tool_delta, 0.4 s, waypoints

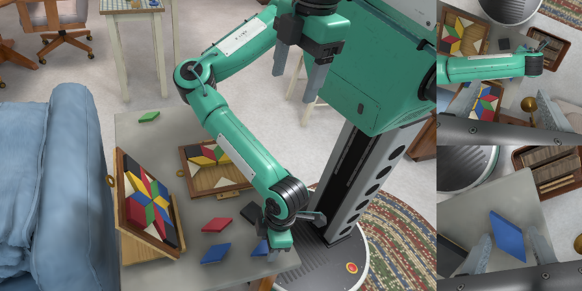R 163 700 365, -1 100 0, 9 0 -100, 53. L 142 260 439, -1 100 1, 44 1 -90, 79. Camera 724, 3 69 72, 100 -5 0

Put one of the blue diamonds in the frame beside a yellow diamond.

R500499500500500500479 L500500500500500500500
